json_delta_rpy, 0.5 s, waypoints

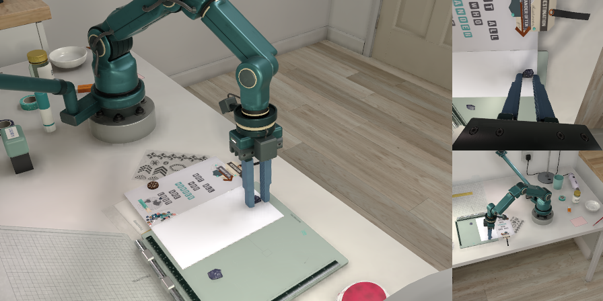R 378 -103 771, 10 -7 -99, 57 82 0, 20. Camera 604 -665 1319, -37 72 -59, 89 46 0

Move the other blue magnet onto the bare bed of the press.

{"arm": {"position": {"x": 25.3, "y": -23.4, "z": 18.5}, "rotation": {"roll": -1.7, "pitch": -2.5, "yaw": 3.5}, "grip": 0.16}}
